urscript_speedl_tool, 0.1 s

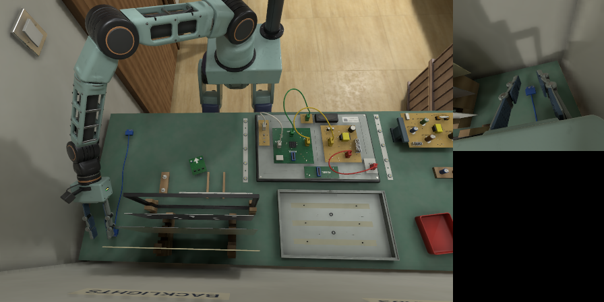R -455 807 38, 0 62 -79, -100 -1 -1, 44. Base. Camera 880, -5 93 36, 100 5 0

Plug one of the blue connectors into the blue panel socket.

speedl(in_tool([-0.021, -0.008, 0.019, 0.00, 0.00, 0.00]), a=5)
rq_move(174)
set_base([0.000, 0.000, 0.00])
